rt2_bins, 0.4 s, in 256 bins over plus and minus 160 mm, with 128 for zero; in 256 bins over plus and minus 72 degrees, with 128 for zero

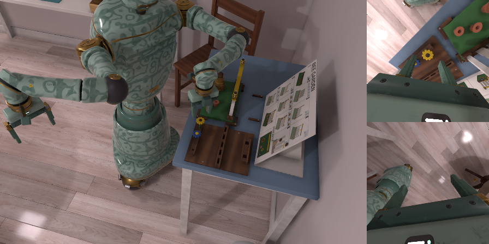R 242 -565 227, 0 0 -100, 0 -100 0, 110. L 487 -10 120, 0 0 -100, 36 93 0, 56. Base. Camera 1044 -649 1038, -47 45 -76, 67 74 3

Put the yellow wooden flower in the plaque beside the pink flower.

0 128 128 128 128 128 128 0 128 128 125 128 128 128 124 128 128 128
